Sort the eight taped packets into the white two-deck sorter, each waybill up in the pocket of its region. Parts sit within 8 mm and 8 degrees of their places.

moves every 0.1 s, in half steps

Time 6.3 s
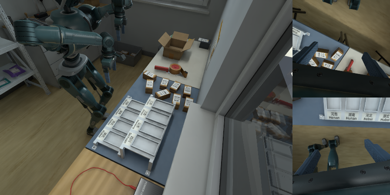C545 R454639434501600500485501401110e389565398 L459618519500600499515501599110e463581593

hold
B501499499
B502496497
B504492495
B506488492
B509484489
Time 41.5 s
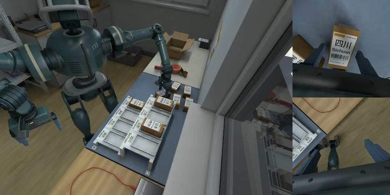C545 R403639332501600500420500441110e332565353 L541698459500600499456501590076e521608524

L500520500
L500512500
hold
hold
hold
hold
L500500500500500500496
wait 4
L500500503
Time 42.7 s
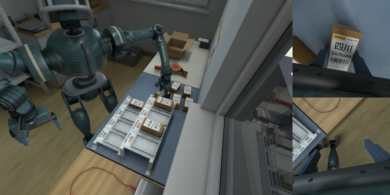C545 R403639332501600500420501441110e332565353 L541701459500600499456501590055e522608523

hold
hold
hold
L500486500
L500468497
L499436493500498500500
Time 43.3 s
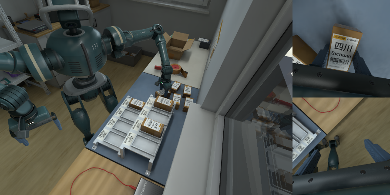C545 R403639332501600500420500441110e332565353 L541698459500600499456501590055e521608524

L497412489500496500500
L494398480500492500500
L490396470500488500500
L487398456500484500500
L484404445500478500500
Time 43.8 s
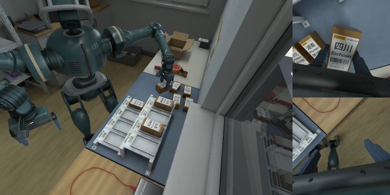C545 R403638332501600500420500441110e332565353 L539672453501600499448501586055e519606526

L482414434500470500500
L480424424501464499500
L477436412501456499500
Re500500500 L473446405500448500500e547490408
L470458400499442499500e542486398
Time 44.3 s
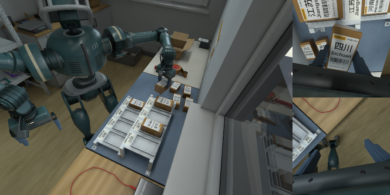C545 R403639332501600500420500441110e332565353 L532653432501600500422501562055e530606508

L470464397499436499500e535484394
L470476394500432500500e528488390
L470482391499430499500e518486383
L469490393499428499500e510488388
L467492391499426499500e501488391
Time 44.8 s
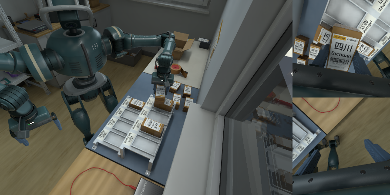C545 R403639332501600500420500441110e332565353 L524647405501600501400501507055e536603479

L467494391499426499500
L469500393499428499500
L470502391499430499500
L470502391499432499500
L469504393499434499500
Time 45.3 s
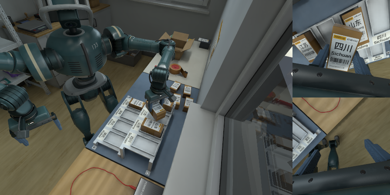C545 R403639332501600500420500441110e332565353 L515647376500600501416501445055e531601449

L469506393499436499500
L467512391499442499500
L469518395499448499500
L473528408499458499500
L480534426499468499500
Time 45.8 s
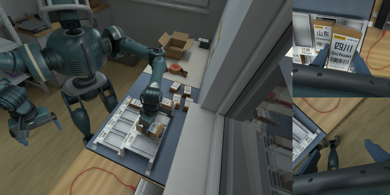C545 R403639332501600500420500441110e332565353 L507650349500600501452501412055e515601423

L489532455499482499500
L499526479499492499500
L503516494
L501506499
hold
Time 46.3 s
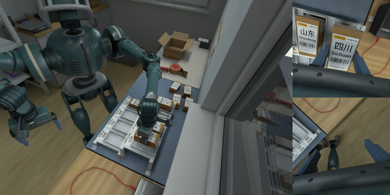C545 R403639332501600500420500441110e332565353 L505656343501600501460501408055e509604418

hold
L497518503
L494538503
L494552503
L497554503
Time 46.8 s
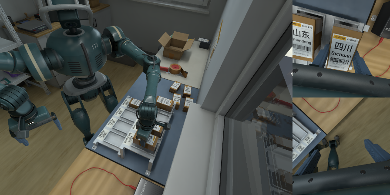C545 R403639332501600500420501441110e332565353 L504664343501600501460501408055e510607418

L500550503
L501540501
L501522499
L499512499500500500521
hold
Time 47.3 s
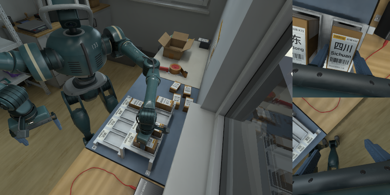C545 R403638332501600500420501441110e332565353 L504671343500600501460501408063e509612418

hold
hold
hold
hold
hold
L500484500
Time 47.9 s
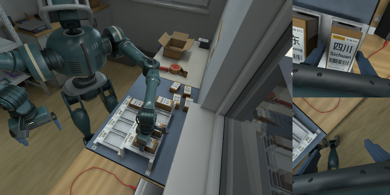C545 R403639332501600500420501441110e332565353 L504672343501600501460501408076e509612418

L501466501
L510438510500502500500
L520422523
L541428547500504500500
L559448571500508500500
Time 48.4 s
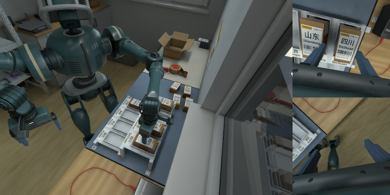C545 R403639332501600500420501441110e332565353 L508657348501600501459501409076e515604423

L572470583501512501500
L574486588501514501500
L574498588501518501500
L575504589501524501500
L574508588501528501500
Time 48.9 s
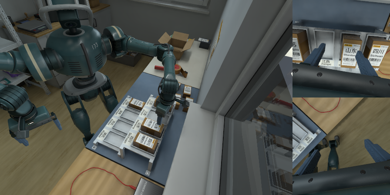C545 R403639332501600500420501441110e332565353 L528653370501600501445501416076e530603446

L575510586500532500500
L575512586500538500500
L574512588501544501500
L574512588501550501500
L575510586500554500500e509500574
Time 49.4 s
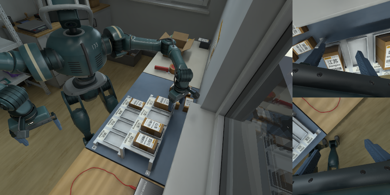C545 R403639332501600500420501441110e332565353 L548656393501600500419501441076e536605468

L575512586500558500500e503496574
L575514586501560501500
L575520586501560501500
L574524585500562500500
L571532585500560500500
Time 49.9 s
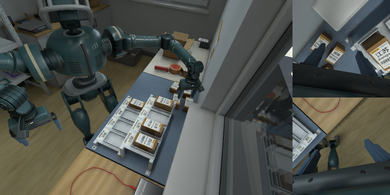C545 R403639332501600500420501441110e332565353 L566660413501600500401501485076e536606485

L569542581500556500500
L562558573501550501500
L555570564500542500500
L541576547500530500500
L525576531500518500500
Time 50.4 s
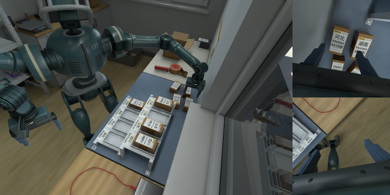C545 R403639332501600500420501441110e332565353 L582674432501600500404501529076e535611491

L511560514
L504538504
L500516500
L500506500
hold
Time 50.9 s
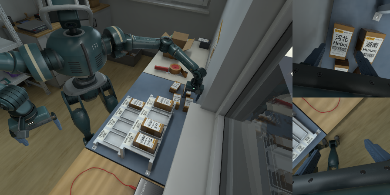C545 R403639332501600500420501441110e332565353 L585685435501600500406501534076e535614490

hold
L503518500
L506538500
L504556501500502500500
L501560501
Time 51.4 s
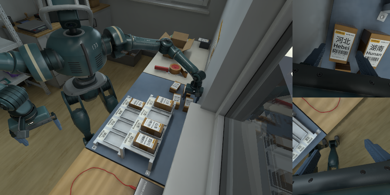C545 R403639332501600500420500441110e332565353 L586692435501600500406501534076e535616488

L500550500
L500536500500500500476
L499520499
L500512500
hold
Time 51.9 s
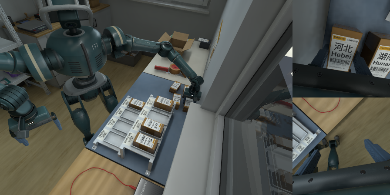C545 R403638332501600500420501441110e332565353 L586701435501600500406501535056e535620486

hold
hold
L500488500500498500496
L499468499
L494436497499498499500
L489412494500496500500
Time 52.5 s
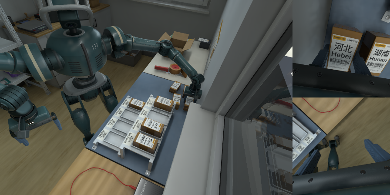C545 R403639332501600500420500441110e332565353 L585694435501600499406501534055e535617488

L480398492500492500500e501458524
L472396486500486500500
L459402482500480500500
L448408476500474500500
L435418469500466500500
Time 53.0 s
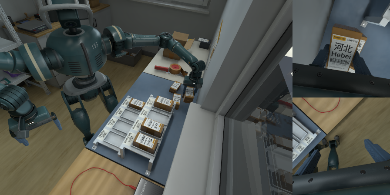C545 R403639332501600500420500441110e332565353 L576668431502600499402502519055e534608495

L424428463501460501500
L412442461501452501500
L407454458500448500500
L405466456500444500500
L402474453500444500500e504488476
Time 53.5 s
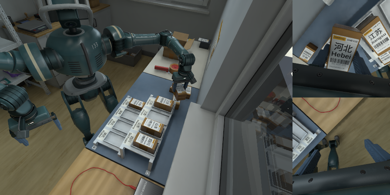C545 R403638332501600500420500441110e332565353 L554654421501600500403501477055e535606494

L400484453500444500500e506488469
L400490453500444500500e507494462
L400498453500446500500e507498453
L398502452500450500500e507496448
L400506453500456500500e504494439
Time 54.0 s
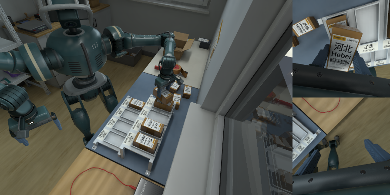C545 R403638332501600500420500441110e332565353 L527652409501600501424502434055e536604483

L400508453499458501500e501494434
L400512453500464500500
L400514453500468500500
L400518453499472499500
L401522455497476500500
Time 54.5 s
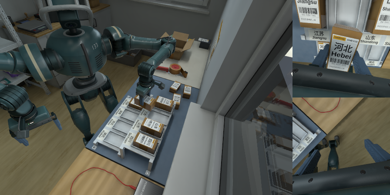C545 R403638332501600500420500441110e332565353 L500655397501600501448502414055e535603463

L402530456499482501500
L405536456500486500500
L411550459500490500500
L421560463499492501500
L438568472e470532445
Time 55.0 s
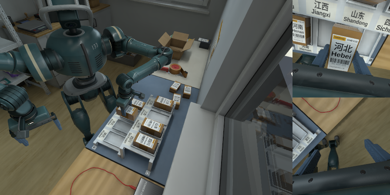C545 R403639332501600500420500441110e332565353 L476666386501600501459501409055e528609441

L459568482e477530463
L480554492
L494534497
L499514499
hold
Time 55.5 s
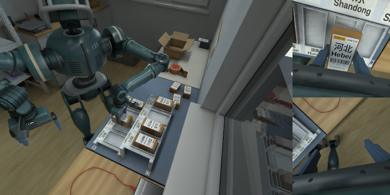C545 R403639332501600500420500441110e332565353 L470678384500600501460501408055e524615436

hold
hold
L510518496
L514538491
L511552494
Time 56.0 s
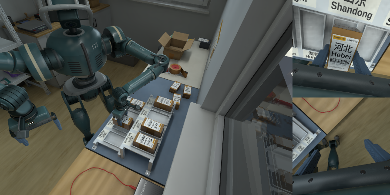C545 R403639332501600500420501441110e332565353 L472683383500600501460501408055e524616436

L504554499
L501548499
L500538500
L500524500
L500512500500500500521
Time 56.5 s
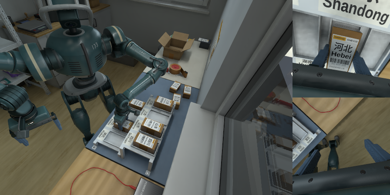C545 R403638332501600500420501441110e332565353 L472693383500600501460501409055e523622436

hold
hold
hold
hold
hold
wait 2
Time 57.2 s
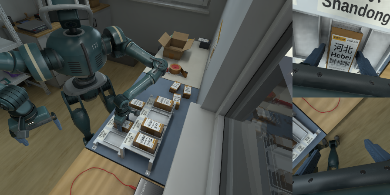C545 R403639332501600500420501441110e332565353 L472694383500600501460501409076e523623436

L500486500
L501466501
L510438504500502500500
L517416508500504500500
L531406520500510500500
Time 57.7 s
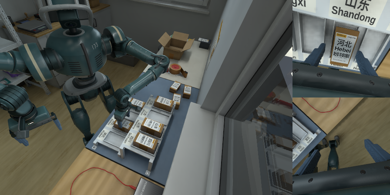C545 R403639332501600500420501441110e332565353 L474685383500600501459501409076e525617438

L544406530500514500500e530444547
L559418540500520500500e533446561
L568430548501528499500
L579446554503534500500
L585458556501538501500
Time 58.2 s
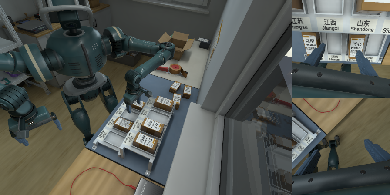C545 R403638332501600500420501441110e332565353 L490662394501600501440501420076e534605456

L588470559501542501500
L591478562500546500500
L591486562500548500500
L592492564500550500500
L591498562503552500500
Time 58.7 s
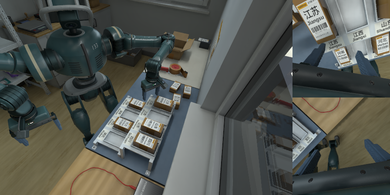C545 R403638332501600500420501441110e332565353 L514656410500600500413500451076e536605483

L592502561503552500500
L593506562500550500500e485502575
L593510562500550500500e482500572
L591518562500548500500
L589524561500544500500
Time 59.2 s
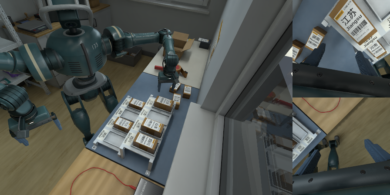C545 R403639332501600500420501441110e332565353 L538658426501600500400501493076e532606502

L588534559500540500500
L584544555500536500500
L575560549500530500500
L562574542500524500500
L544580530501516499500
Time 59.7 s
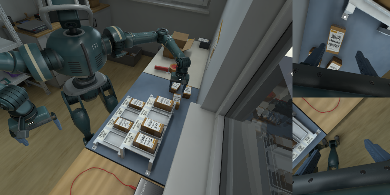C545 R403639332501600500420501441110e332565353 L559672440500600500403500522076e529608509

L527576518501510499500
L511556508
L504536504
L500516500499500499500
hold
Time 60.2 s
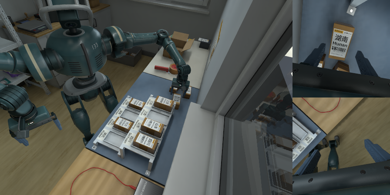C545 R403638332501600500420501441110e332565353 L563685442501600500404501527076e530610508

hold
hold
L506520500
L510542501
L507558501
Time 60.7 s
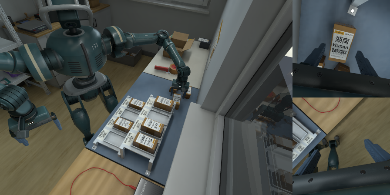C545 R403639332501600500420501441110e332565353 L564689443501600500404501527076e530611507

L501560501
L500550500
L500534500500500500476e506504486
L500520500e504496490
L500510500e501500496
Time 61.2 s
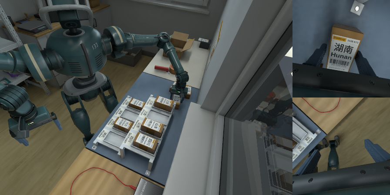C545 R403639332501600500420500441110e332565353 L564700443501600500404501527065e532613503

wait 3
L500502500500500500496
hold
hold
L500488500
L500470500
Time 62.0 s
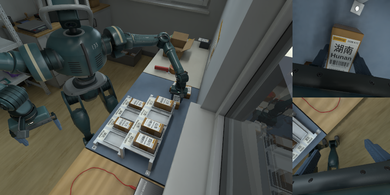C545 R403639332501600500420500441110e332565353 L564700443501600500404501527055e532613504

L497438497
L493412496500498500500
L486396492500496500500
L479394490500492500500
L469396486500488500500
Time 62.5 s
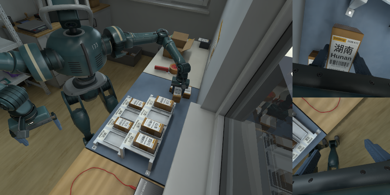C545 R403639332501600500420500441110e332565353 L561678441501600500403501524055e529609509

L460400480500484500500
L446408475500480500500
L435418469500472500500
L424432463500464500500
L415446461500458500500
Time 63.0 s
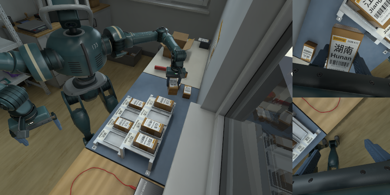C545 R403639332501600500420500441110e332565353 L546655435502600500400502502055e530606509

Re499500501 L407462458500452500500e513484467
L404474458500446500500
L402484456500442500500
L401494455500442500500
L400504453500440500500
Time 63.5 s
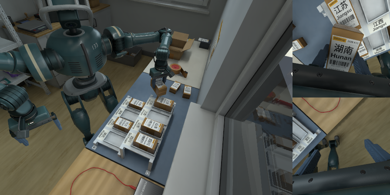C545 R403638332501600500420500441110e332565353 L521649424502600501410502456055e534603497

L400510453499440501500
L401516455499444501500e513492419
L402522456500448500500e508490409
L407534458500452500500
L411548459499458499500
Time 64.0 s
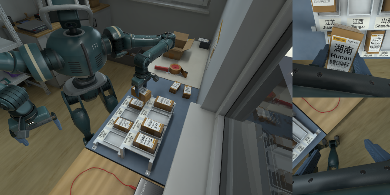C545 R403639332501600500420500441110e332565353 L495655412501600501441502419055e536602475

L422564465499466501500
L436578473499474501500
L458582480500482500500
L475574489500490500500
L490554496
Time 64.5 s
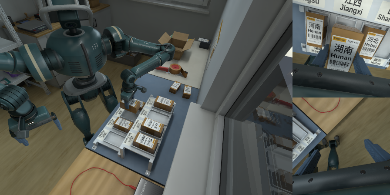C545 R403639332501600500420500441110e332565353 L481672406501600502459502409055e534611457

L497534500
L500516500
hold
hold
hold
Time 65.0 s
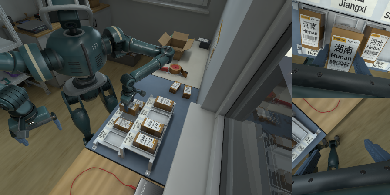C545 R403639332501600500420501441110e332565353 L480679406500600501459501409055e534614457

L510518496e500498500
L516538493e500510503
L514550494500498500500
L507552499
L501546499
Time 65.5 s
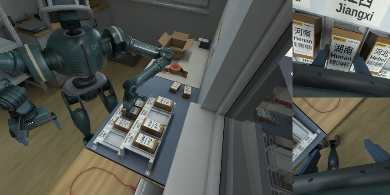C545 R403638332501600500420501441110e332565353 L482689405500600501460501408055e533617457

L499538499
L500524500
L500512500500500500521
L500504500
hold
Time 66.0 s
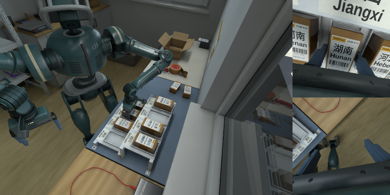C545 R403639332501600500420501441110e332565353 L482694404500600501460501408070e533621457

hold
hold
hold
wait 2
L500484500
L501464501
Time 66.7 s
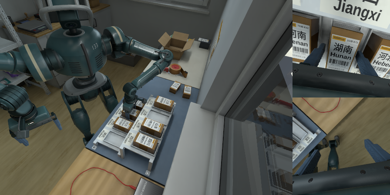C545 R403639332501600500420501441110e332565353 L482693404500600501460501408076e533620457

L504434504
L511414511500496500500e510454521
L533412530500490500500e516450555
L554426551500482500500e517456590
L571448568500472500500
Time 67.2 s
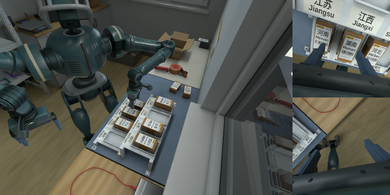C545 R403639332501600500420501441110e332565353 L489673410500600501467501406076e536609468

L579466576500466500500
L582480579501462501500
L585490579503460500500
L585496579501458499500
L584502581501454499500
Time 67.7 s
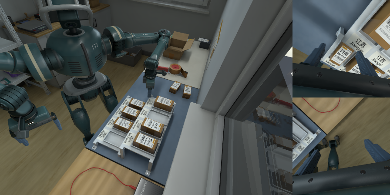C545 R403639332501600500420501441110e332565353 L511668430500600501501501400076e532607502

L584506581501452499500
L585508579501452499500
L584508578500452500500
L584510578500454500500
L582514579501454499500e459502552
